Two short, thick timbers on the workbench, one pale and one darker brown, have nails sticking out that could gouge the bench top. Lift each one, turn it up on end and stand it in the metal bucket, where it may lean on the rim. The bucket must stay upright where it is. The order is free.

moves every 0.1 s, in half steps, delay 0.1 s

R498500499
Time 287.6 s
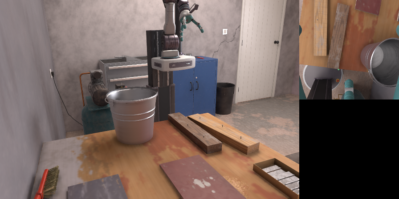C517 R548508561512583445401508490119t500431623i559534623m441534623e529451646

Rt500497499i503502499m497502499
Rt500487494i511506494m489506494
Rt500476485i521512485m479512485
Rt500473479i524514479m476514479
Rt500479482i519511481m481511481
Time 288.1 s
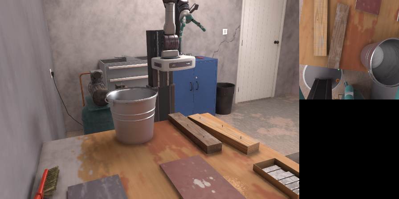C517 R548508561512583445401508490119t500414614i573542615m427542615e529451646

Ri511506487m489506487
hold
hold
R497504497i500500499m500500499
R499522492503498503500t500508507i490494509m510494509
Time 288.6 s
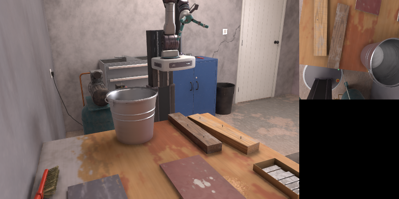C517 R548508561512583445401508490119t500399599i587550601m413550601e529451646

R500542484507498504500t500512510i491495509m509495509
R501562477509496505500t500509507i490495508m510495508
R500576472510494506500t500501498
R500588469512494507500i497498502m503498502
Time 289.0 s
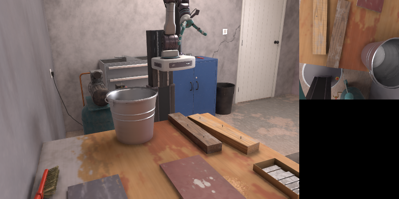C517 R549516558511585449401506489119t500415615i577545610m423545610e531451640

R501596467515494507500t500498495
R501600467515494507500t500494495i496498503m504498503
R500600466515492507500t500503502i499500500m501500500
R499600467515492507500
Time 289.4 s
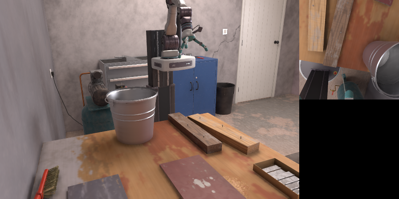C517 R549536551508591459401502484119t500411609i574543613m426543613e534456622

R499602467513492506500
R500602469513492506500
R500600469515492504500
R499598467515492504500
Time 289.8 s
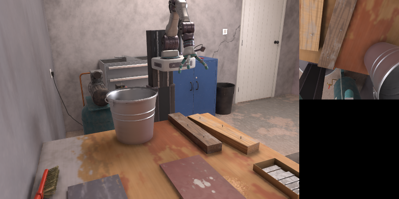C517 R549558544506595470402499478119t500414612i573542613m427542613e538467603

R499598467515492504500
R500598469515492504500
R499594470513494503500
R499586473510494503500
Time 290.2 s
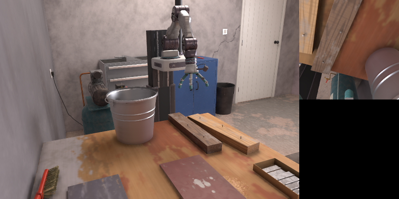C517 R549580537503598482404498472119t500415612i573542613m427542613e540485587

R499576476510494503500
R498566480509494502500
R499556483509494502500
R497546487506496502500
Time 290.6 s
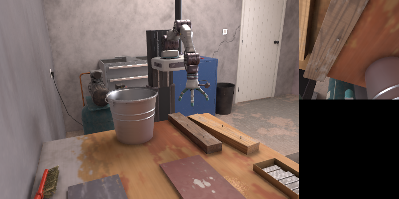C517 R550597532502600491405499468119t500415612i573542613m427542613e541503578

R498536490504498501500
R500518494
hold
hold
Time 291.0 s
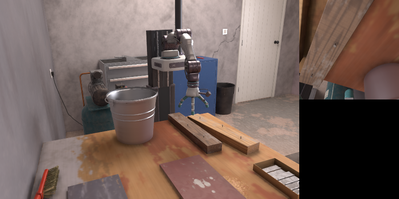C517 R549605529501600495406499466119t500415612i573542613m427542613e541514576

hold
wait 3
R496498502
hold
hold
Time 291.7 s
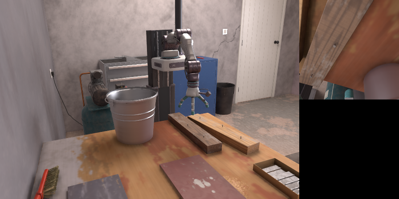C517 R549605529501600495406499466119t500415612i573542613m427542613e541513576

hold
R499504502
R499518502e500520500
R499532502e500534500
R499540502e500542500
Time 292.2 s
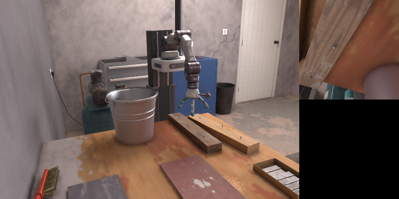C517 R549608529501600495406499466119t500415612i573542613m427542613e541515576

R499538502e500540500
R499526502e500528500
hold
hold
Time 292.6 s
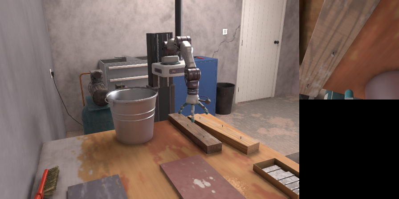C517 R549615529501600495406499466119t500415612i573542613m427542613e541523576

hold
hold
R499520502
R500540500
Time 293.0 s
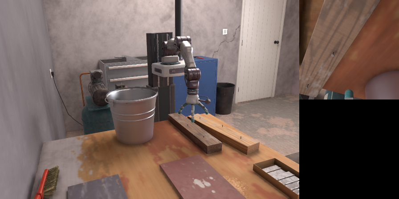C517 R549615529501600495406499466119t500415612i573542613m427542613e541523576

R502556501
R502564501
R499564502
R499560502
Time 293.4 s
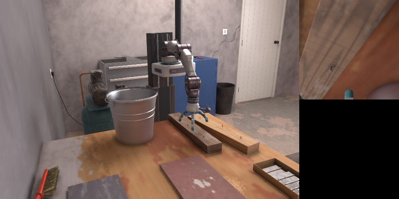C517 R550628529501600495406499466119t500415612i573542613m427542613e542534575

R499554502
R499548502
R499538502
R499528502
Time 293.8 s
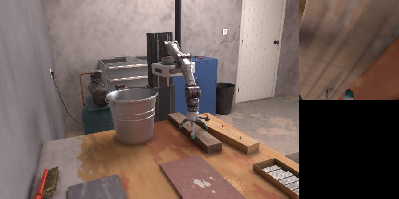C517 R550640529501600495406499466119t500415612i573542613m427542613e542547576

R500514500
hold
R499500502
hold
hold
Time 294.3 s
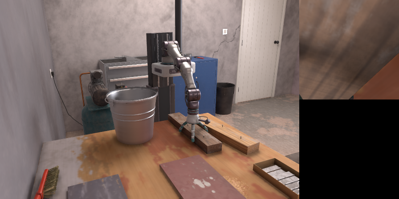C517 R550643529501600495406499466119t500415612i573542613m427542613e542553578

hold
Rt500504503i495497504m505497504
R499498502
Rt500504503
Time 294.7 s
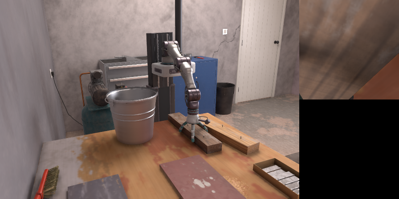C517 R550643529501600495406499466119t500416613i572541614m428541614e542553578

Rt500504503i497498503m503498503
Ri497498503m503498503
Rt500503503i497498503m503498503
Rt500504503i496497503m504497503
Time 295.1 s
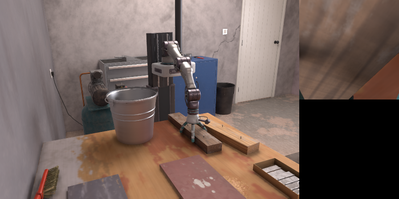C517 R550642529501600495406499466119t500421617i567539618m432539618e542553577

Rt500504503i495497504m505497504
Rt500500499i495497503m505497503
Rt500499499i495497503m505497503
Ri494497502m506496503
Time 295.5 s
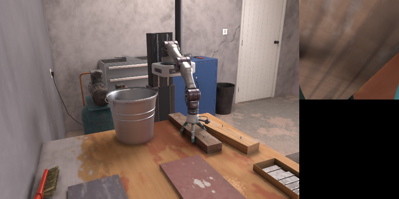C517 R550642529501600495406499466119t500423618i562536621m436537620e542552577

hold
Rm504497502
Ri495497500
Rm505497501
Ri496498500m506497501
Ri496498500
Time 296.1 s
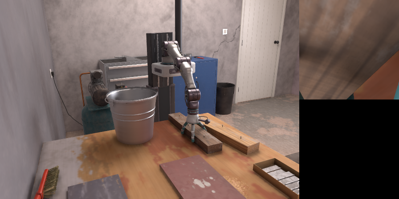C517 R550642529501600495406499466119t500421617i554531623m442533623e542553577

Ri496497500m505497500
Ri496498500
Ri496498500m504498500
Ri501500500m504497500
Rm505497500
hold
Rm505497500
Rm505497500
hold
R499498502500500500500m506497501
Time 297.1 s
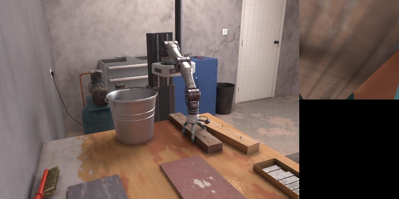C517 R550642529501600495406499466115t500421617i551529623m453527623e542553577

hold
hold
Rt500520508i492495501m508495501
Rt500532510i477487501m522487499
Rt500540509i464479496m535479493
